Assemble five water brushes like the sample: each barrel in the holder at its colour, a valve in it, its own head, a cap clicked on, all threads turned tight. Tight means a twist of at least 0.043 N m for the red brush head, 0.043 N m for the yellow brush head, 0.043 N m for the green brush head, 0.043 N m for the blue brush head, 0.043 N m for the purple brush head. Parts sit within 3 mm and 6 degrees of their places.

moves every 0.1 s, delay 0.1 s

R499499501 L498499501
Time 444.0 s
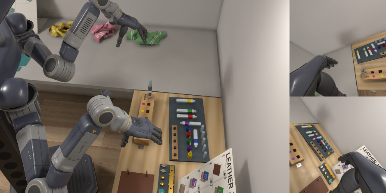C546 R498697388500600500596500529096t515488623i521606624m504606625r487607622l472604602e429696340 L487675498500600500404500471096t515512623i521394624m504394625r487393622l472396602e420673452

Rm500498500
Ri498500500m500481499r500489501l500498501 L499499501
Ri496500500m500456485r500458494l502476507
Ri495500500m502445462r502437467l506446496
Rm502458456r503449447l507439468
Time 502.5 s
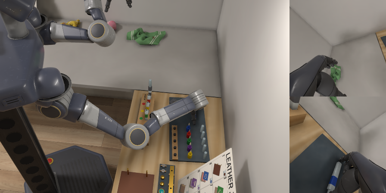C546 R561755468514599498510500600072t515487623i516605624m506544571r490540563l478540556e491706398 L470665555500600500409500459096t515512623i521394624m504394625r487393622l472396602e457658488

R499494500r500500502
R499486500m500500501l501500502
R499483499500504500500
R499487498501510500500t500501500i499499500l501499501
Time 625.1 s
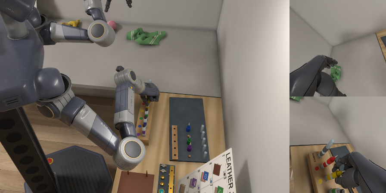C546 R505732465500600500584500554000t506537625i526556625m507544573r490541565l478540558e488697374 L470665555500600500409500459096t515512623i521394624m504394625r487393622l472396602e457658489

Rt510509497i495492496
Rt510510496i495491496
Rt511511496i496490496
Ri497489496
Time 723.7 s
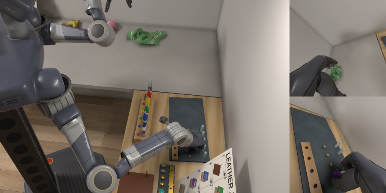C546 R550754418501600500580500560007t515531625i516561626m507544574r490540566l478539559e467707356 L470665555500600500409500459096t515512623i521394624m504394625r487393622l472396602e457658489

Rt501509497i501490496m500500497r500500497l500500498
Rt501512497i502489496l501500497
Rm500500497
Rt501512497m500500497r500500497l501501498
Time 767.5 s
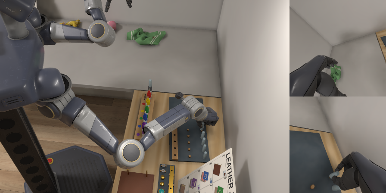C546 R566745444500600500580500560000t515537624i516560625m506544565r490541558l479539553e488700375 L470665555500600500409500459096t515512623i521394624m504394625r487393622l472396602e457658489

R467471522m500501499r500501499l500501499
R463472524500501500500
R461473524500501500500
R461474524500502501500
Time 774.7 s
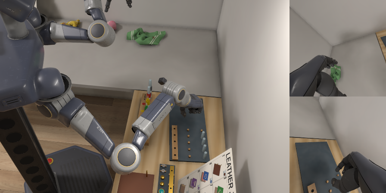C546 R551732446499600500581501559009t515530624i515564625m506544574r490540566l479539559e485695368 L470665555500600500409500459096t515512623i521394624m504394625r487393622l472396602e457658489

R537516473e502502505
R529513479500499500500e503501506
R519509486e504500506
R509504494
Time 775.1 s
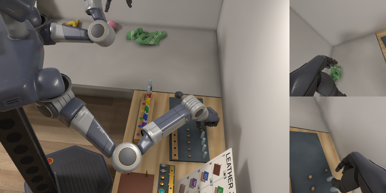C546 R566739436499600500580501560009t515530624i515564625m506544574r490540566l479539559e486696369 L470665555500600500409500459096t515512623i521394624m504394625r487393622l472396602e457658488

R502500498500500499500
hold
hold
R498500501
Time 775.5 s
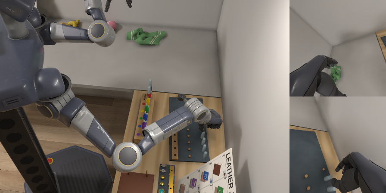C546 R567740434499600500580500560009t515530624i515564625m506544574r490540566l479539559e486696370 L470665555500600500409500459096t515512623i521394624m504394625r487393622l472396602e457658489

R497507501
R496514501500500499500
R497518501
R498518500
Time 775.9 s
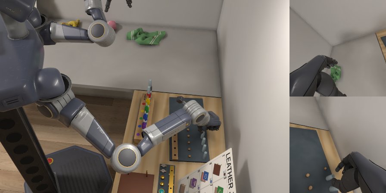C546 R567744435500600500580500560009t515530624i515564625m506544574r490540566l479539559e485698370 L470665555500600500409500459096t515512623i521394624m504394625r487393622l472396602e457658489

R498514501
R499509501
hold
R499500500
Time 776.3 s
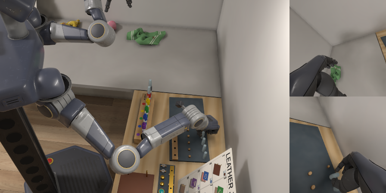C546 R567750435500600500580500560009t515530624i515564625m506544574r490540566l479539559e484702371 L470665555500600500409500459096t515512623i521394624m504394625r487393622l472396602e457658489

hold
Rt500505500i500495500
hold
Rt500505500i500495500
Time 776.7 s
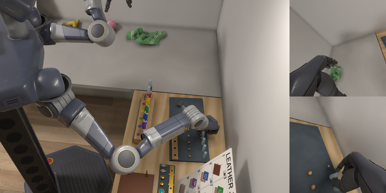C546 R567750435500600500580500560006t515532624i515562626m506544574r490540566l479539559e484702371 L470665555500600500409500459096t515512623i521394624m504394625r487393622l472396602e457658489

Rt500505500i501495500
Rt500501500i500498500
Rt501505498i501494498m500500499r500500499l500500499
Rt501509496i502490496m500500497r500500497l501500497
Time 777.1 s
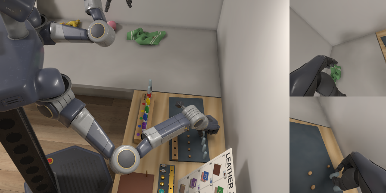C546 R567750435500600500580500560003t515534625i516559626m506544574r490540566l479539559e484702371 L470665555500600500409500459096t515512623i521394624m504394625r487393622l472396602e457658489

Rt501512496i502489496
Rm500500497r500500497
Rm500500497r500500497l501500497
Rm500500497
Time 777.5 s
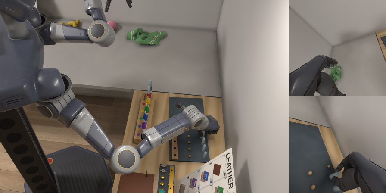C546 R567750435500600500580500560001t515535624i516558625m506544571r490540563l479539557e484702371 L470665555500600500409500459096t515512623i521394624m504394625r487393622l472396602e457658489

Rm500500497r500500497
Rt502511497m500500497r500501497l500500498
R499496500
R498491500m500500497r500501497l500501498
R495484503e503491497
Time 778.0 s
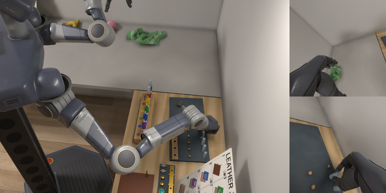C546 R567750434500600500580500560001t515535624i516558625m507544567r490541559l479539553e484702371 L470665555500600500409500459096t515512623i521394624m504394625r487393622l472396602e457658489

R488478507m500500497r500501498
R478473512
R469472518500501500500m500501498r499501499l500501499
R463471521
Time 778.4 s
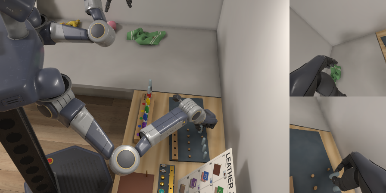C546 R562741437500600500580499560001t515535624i516558625m507544564r490542557l479540552e484698368 L470665555500600500409500459096t515512623i521394624m504394625r487393622l472396602e457658489

R461472522500501500500e502491496
R461474522500502501500
R460475523
R459475523500501500500
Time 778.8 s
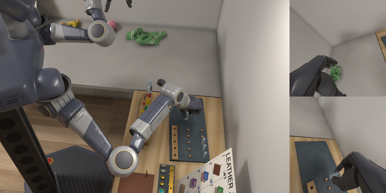C546 R548731445501600500581499558002t515535624i516558625m507545563r490542556l478541551e484696366 L470665555500600500409500459096t515512623i521394624m504394625r487393622l472396602e457658489

R459477522499501500500
R458478521500502501500e511488509
R457478521
R456481521500501500500
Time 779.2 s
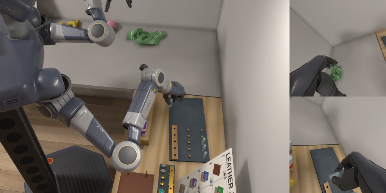C546 R528719456501600500583499556002t515535624i516558625m507545563r490542556l478541551e487692368 L470665555500600500409500459096t515512623i521394624m504394625r487393622l472396602e457658489

R455484520499501500500
R460488516
R470492511
R482496506e505495508
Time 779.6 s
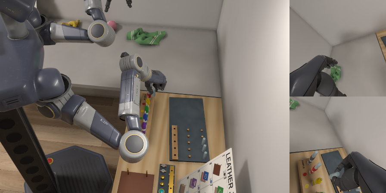C546 R510712464501600500584499555002t515535624i516558625m507545563r490542556l478541551e493688376 L470665555500600500409500459096t515512623i521394624m504394625r487393622l472396602e457658489

R492499502
hold
hold
hold
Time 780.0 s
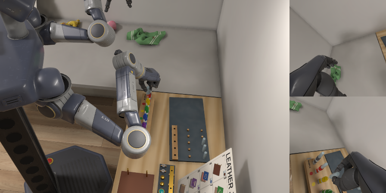C546 R505711465500600500584500555002t515535624i516558625m507545563r490542556l478541551e494687378 L470665555500600500409500459096t515512623i521394624m504394625r487393622l472396602e457658489

R500505500
R500510500t502510497i501491497r500501500l500501500
R500514500t502509497i501492497
R499515500
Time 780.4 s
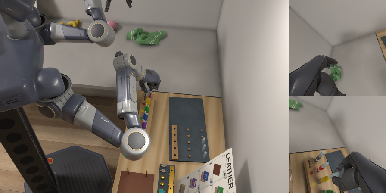C546 R506715465500600500584500555002t516535624i516558625m507545563r490543556l478542551e493688377 L470665555500600500409500459096t515512623i521394624m504394625r487393622l472396602e457658489

R499514500
R498512500t501508498
R498510500
R499507500t501506498i501494498
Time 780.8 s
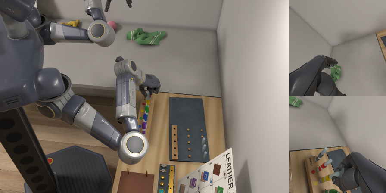C546 R506721465500600500584500555002t516535624i516558625m507545563r490543556l478542551e491692376 L470665555500600500409500459096t515512623i521394624m504394625r487393622l472396602e457658489

Rt500502499i500498499
Rt500499500i500501500
R499500500t500498500i500502500
Rt500497500i499503500
Ri499503500
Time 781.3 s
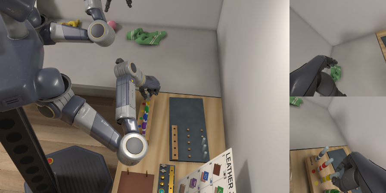C546 R506722465500600500584500555005t516533624i516560625m507545563r490543556l478542551e491694376 L470665555500600500409500459096t515512623i521394624m504394625r487393622l472396602e457658489

Rt500498500m500500501r500500501l500500501
Ri500502500m500498504r500498503l501498503
R499498500t500499500m500497505r500497504l501497504e501496500
R499493500501501500500i500501500m500499505r500498506l500499504e502495500
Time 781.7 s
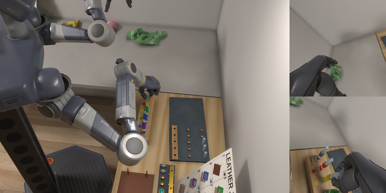C546 R506722465500600500584500555008t516531624i515563625m507544565r490542558l478541553e491694376 L470665555500600500409500459096t515512623i521394624m504394625r487393622l472396602e457658489

R499488500t499504500i500497500m499500508r500499507l501499506e503494502
R498486501i500496500e505491504
R498486501i500496500l501499503e505491504
R498490500t500504500i500496500e502497503
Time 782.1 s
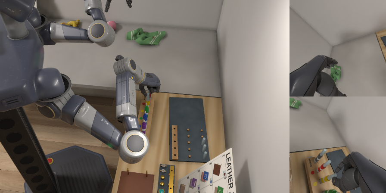C546 R506717466500600501584499554003t515534624i515561625m506543573r490540566l479539559e492691376 L470665555500600500409500459096t515512623i521394624m504394625r487393622l472396602e457658489

R499496500i500496500e500501501
Rt500504500i500496500
Rt500504500i501495500
R499502500t500504500i501495500
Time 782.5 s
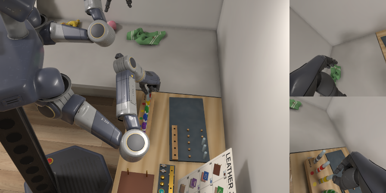C546 R506716466500600501584500554000t515538624i516557625m506543574r490540566l479539560e493690377 L470665555500600500409500459096t515512623i521394624m504394625r487393622l472396602e457658488

R499505500t500504500i501495500
R498506500
R498507500t501505499i501494498m500500499r500500499l500500499
R498509500t501510497i501489496m501500497r500500497l500500497
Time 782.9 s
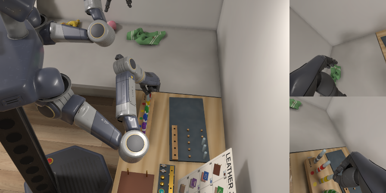C546 R506717466501600501584499554000t515541624i517553626m506543574r490540566l479539560e492691376 L470665555500600500409500459096t515512623i521394624m504394625r487393622l472396602e457658488

R498511499l501500497
R498513499m500500497r500500497l501501497
R498516499m500500497r500500497l501501497
hold
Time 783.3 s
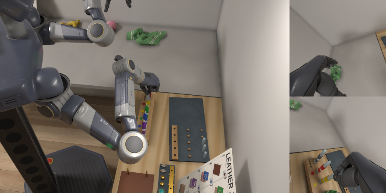C546 R505718466502600502584498554000t514542624i516553626m506543571r490540562l479539556e492692376 L469665555500600500409500459096t515512623i521394624m504394625r487393622l472396602e458658488

Rm500500497r500500497l500500498
Rm500500497r500501497l500500498
hold
R498515498m500500497r500501498l500501498
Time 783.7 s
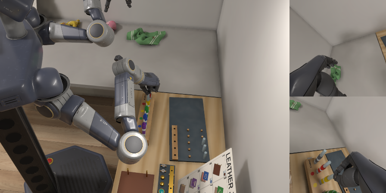C546 R505718466502600502584497554000t514542624i516553626m506543567r490540559l479540554e491692376 L469665555500600500409500459096t515512623i521394624m504394625r487393622l472396602e458658489

R499509499
R499503499m500500498r500501499e502496501
R500500499t501503499i501495498m500500501r500500501l500500501
R500498499t501494500i500505500m500500506r500499504l501498503
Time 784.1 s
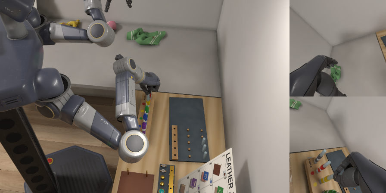C546 R506717466501600501584499554000t514542624i516552626m506543564r490541557l478541552e492691376 L470665555500600500409500459096t515512623i521394624m504394625r487393622l472396602e458658489

R504496496t501488500i499511500r500499508l500499505
R511495491t500489500i498511500m500500505l500499504
R524501483i499508500
R535509476500499500500m500500502r500500502l500500502
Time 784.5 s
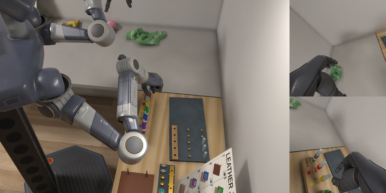C546 R510716463500600500584500554006t515531624i515562625m506543571r490540565l478539557e491690375 L470665555500600500409500459096t515512623i521394624m504394625r487393622l472396602e457658489

R540514473500498500500m500500502e482507476
R541515473m500500502l501500502e484505480
R541516473500499500500m500500502e486507485
R540516473500498500500e489507490
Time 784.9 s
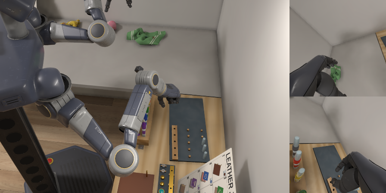C546 R528722451500600500583500556009t515530624i515564625m507543573r490540566l479539559e484693365 L470665555500600500409500459096t515512623i521394624m504394625r487393622l472396602e457658489

R540517474l500500501e492506493
R540517474500499499500e495505496
R540517474500499499500e498503499
R540517473500499499500
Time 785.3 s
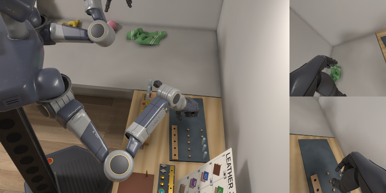C546 R546730439499600500582501558009t515530624i515564626m507543574r490540566l479539560e481696362 L470665555500600500409500459096t515512623i521394624m504394625r487393622l472396602e457658489

R539517474500498499500
R537517476
R529514481
R519509486
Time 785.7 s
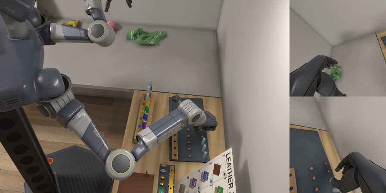C546 R561737430499600500580500559009t515530624i515564626m507543574r490540566l479539560e482697364 L470665555500600500409500459096t515512623i521394624m504394625r487393622l472396602e457658489

R509504494
hold
hold
R498499500500500500500
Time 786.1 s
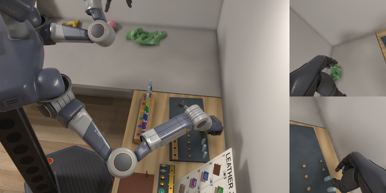C546 R567740426500600500580500559009t515530624i515564626m507543574r490540566l479539560e483697365 L470665555500600500409500459096t515512623i521394624m504394625r487393622l472396602e457658489

R499499500
hold
R498500500
R497506500e500500500
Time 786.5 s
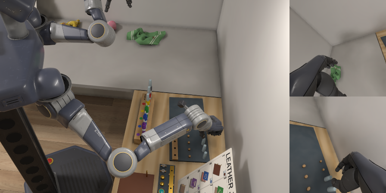C546 R567740426500600500580500559009t515530624i515564626m507543574r490540566l479539560e483697365 L470665555500600500409500459096t515512623i521394624m504394625r487393622l472396602e457658489

R497513500500499499500
R498517500
R499518500
R499514500
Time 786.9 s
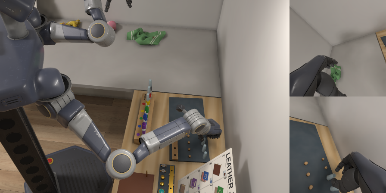C546 R566745426500600500580500560009t515530624i515564626m507543574r490540566l479539560e482699365 L470665555500600500409500459096t515512623i521394624m504394625r487393622l472396602e457658489

R498509500499500500500
R498504500
hold
hold
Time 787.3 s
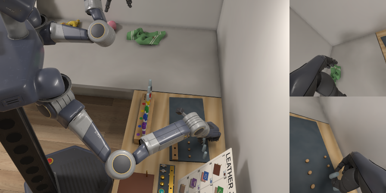C546 R566750425500600500580500560009t515530624i515564626m507543574r490540566l479539560e481701366 L470665555500600500409500459096t515512623i521394624m504394625r487393622l472396602e457658489

Rt500504500i500496500
R499499501t500505500i500495500
Ri500495500
Rt500504500i500494500
Rt500499500i500497500
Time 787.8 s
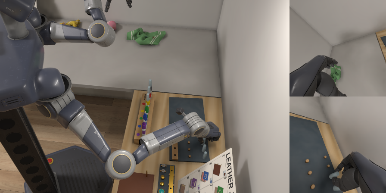C546 R566750426500600500580500560003t515533624i515560626m507543574r490540566l479539560e481701366 L470665555500600500409500459096t515512623i521394624m504394625r487393622l472396602e457658489

Rt501504499i501495498m500500499r500500499l500500499
Rt501509497i501492497m500500497r500500497l500500497
Rt502513496i502490496l501500497
Rt501512496m500500497r500500497
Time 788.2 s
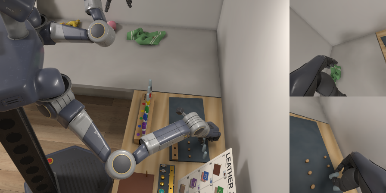C546 R566750426500600500580500560002t515534624i516558625m507543572r490540564l479539558e481701366 L470665555500600500409500459096t515512623i521394624m504394625r487393622l472396602e457658489

Rt501512496i502490496m500500497r500500497l501501498
Rm500500497r500500497l501500498
Rt501511497m500500497r500500497l500500498
Rm500500497r500500497l500500498
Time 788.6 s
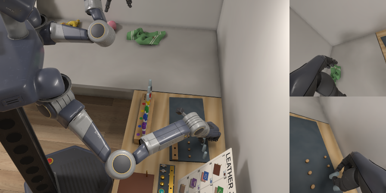C546 R566750426500600500580500560001t515535624i516558625m507544569r491540561l479540555e481701366 L470665555500600500409500459096t515512623i521394624m504394625r487393622l472396602e457658489

R499498500
R499493500t502511497m500500497r500501498l500501498
R498487501
R491481504
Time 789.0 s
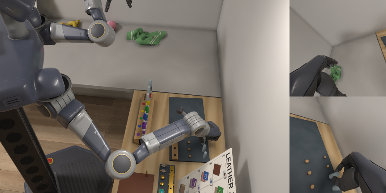C546 R566748425500600500580500560001t515535624i516558625m507544566r491540558l479540553e481701366 L470665555500600500409500459096t515512623i521394624m504394625r487393622l472396602e457658489

R483475509m500501498r499501498l500501499e499491492
R474472514500501500500e497490489
R465471518
R461472520500501500500r500502499l500501499
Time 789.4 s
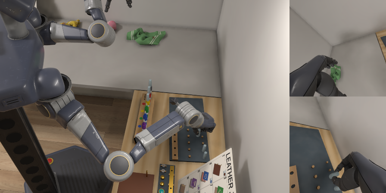C546 R558738430500600500581500559001t515535624i516558625m507545563r490541557l478541552e480698362 L470665555500600500409500459096t515512623i521394624m504394625r487393622l472396602e458658489

R460473520500502500500
R459474521
R459474520500501501500e503490498
R458476520500501501500e505489499
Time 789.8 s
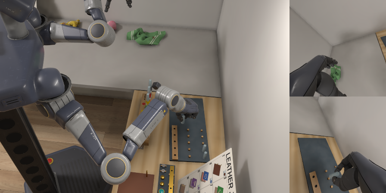C546 R541726439501600500582499558001t515535624i516558625m507545563r490543556l478542551e478696359 L470665555500600500409500459096t515512623i521394624m504394625r487393622l472396602e457658489

R457478520500501501500e507490502
R457478520500501500500
R456479519500501500500
R455482519500501501500
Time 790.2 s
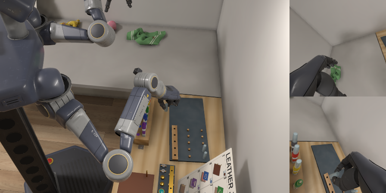C546 R522717447501600500583499556001t515535624i516558625m507545563r490543556l478542551e481692360 L470665555500600500409500459096t515512623i521394624m504394625r487393622l472396602e457658489

R457485517500502501500
R465491512e511490510
R475495507e507492506
R486498504e504498504
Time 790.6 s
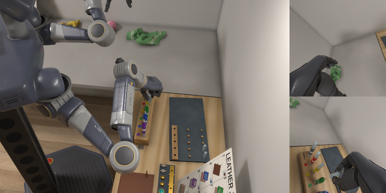C546 R506711453501600500584499554001t515535624i516558625m507545563r490543556l478542551e486688364 L470665555500600500409500459096t515512623i521394624m504394625r487393622l472396602e457658489

hold
hold
hold
R500505500
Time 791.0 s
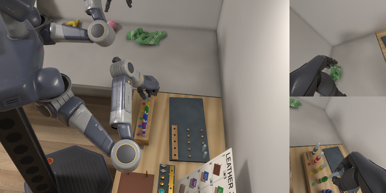C546 R504711454500600500584500554001t515535624i516558625m507545563r490543556l478542551e487687365 L470665555500600500409500459096t515512623i521394624m504394625r487393622l472396602e457658488

R500511500t503510497i501491497
R499514500
R499515500t502509497i501492498
R499515500
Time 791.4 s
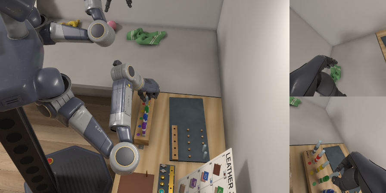C546 R504716454500600500584500554002t516535624i516558625m507545563r490543556l478542551e485690365 L470665555500600500409500459096t515512623i521394624m504394625r487393622l472396602e457658488

R499513500
R499509500t500508498
R498507500t500506499i501493498
Rt500502499i500498499
